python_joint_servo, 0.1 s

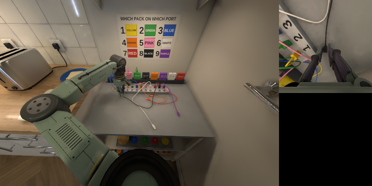R joints -64 98 86 99 -96 -93 -95, 731 135 42, 2 4 -100, -86 50 0, 18. Torso joints 595. Base. Head 1 45. Camera 238 1 528, 71 1 -70, 1 -100 0
arm.servo_j([-1.119, 1.705, 1.498, 1.729, -1.672, -1.626, -1.659])
arm.gripper.move(0.018)
torso.move(0.595)
base.move(0.000, 0.000, 0.000)
head.move(0.010, 0.777)

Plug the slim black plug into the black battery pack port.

arm.servo_j([-1.123, 1.686, 1.513, 1.747, -1.649, -1.612, -1.665])
head.move(0.008, 0.778)
